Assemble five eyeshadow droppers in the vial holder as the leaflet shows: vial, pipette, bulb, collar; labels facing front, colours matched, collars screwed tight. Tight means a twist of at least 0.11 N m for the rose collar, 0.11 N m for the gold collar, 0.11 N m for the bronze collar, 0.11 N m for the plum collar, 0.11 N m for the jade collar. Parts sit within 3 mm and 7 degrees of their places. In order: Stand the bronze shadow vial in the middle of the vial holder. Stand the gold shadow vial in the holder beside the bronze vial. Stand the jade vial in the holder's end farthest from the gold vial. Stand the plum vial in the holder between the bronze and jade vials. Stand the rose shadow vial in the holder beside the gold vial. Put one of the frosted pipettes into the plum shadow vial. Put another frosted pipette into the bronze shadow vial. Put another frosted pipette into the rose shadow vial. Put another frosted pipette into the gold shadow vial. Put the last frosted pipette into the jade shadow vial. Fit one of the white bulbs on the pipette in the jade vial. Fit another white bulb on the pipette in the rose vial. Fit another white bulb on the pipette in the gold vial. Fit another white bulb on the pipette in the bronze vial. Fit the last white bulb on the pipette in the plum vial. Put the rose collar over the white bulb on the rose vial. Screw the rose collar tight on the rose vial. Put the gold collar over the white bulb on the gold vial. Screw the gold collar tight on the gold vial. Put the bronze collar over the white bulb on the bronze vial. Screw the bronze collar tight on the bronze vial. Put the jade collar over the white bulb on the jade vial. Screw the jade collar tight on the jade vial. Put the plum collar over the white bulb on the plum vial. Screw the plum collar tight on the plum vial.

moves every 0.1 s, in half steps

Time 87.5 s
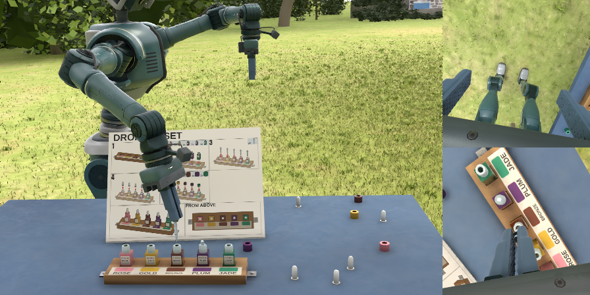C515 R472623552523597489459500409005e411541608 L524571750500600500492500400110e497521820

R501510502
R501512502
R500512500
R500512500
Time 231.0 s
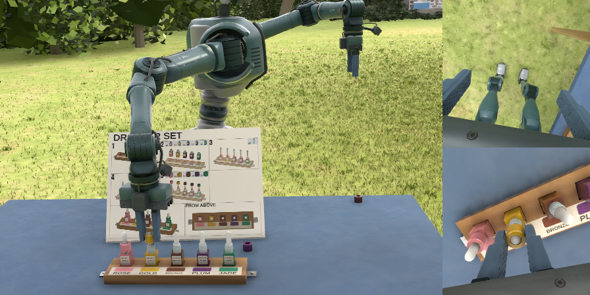C515 R456636553501600501597499476023e452550621 L611571743500600500492500400110e584520813

R498512501
R500512500
R502512499
R500508500
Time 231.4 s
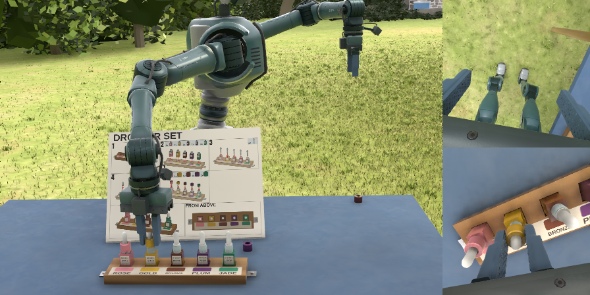C515 R456638553501600501597499476023e453552621 L611571743500600500492500400110e584520813

hold
hold
R500502500501550502500
R500502500501600502500
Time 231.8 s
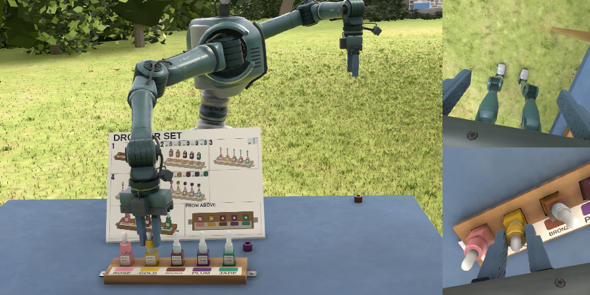C515 R455639553501600501593500464023e453552621 L611571743500600500492500400110e584520813

R500502500501622502500
R500502500501622502500
R500502500503624500500e505496496
R500502500503624500500
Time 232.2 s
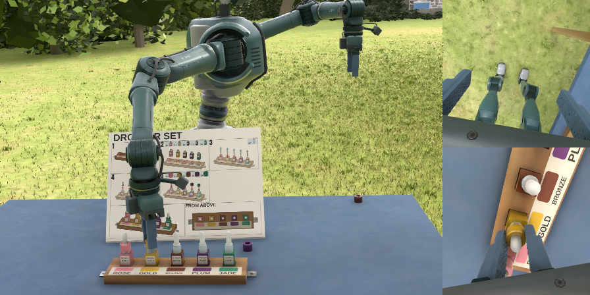C515 R455639553500600501542501409023e454549619 L611571743500600500492500400110e584520813

R500500500501624502500
R502502499501622502500
R502502499501624502500
R502502499500624500500e503494497
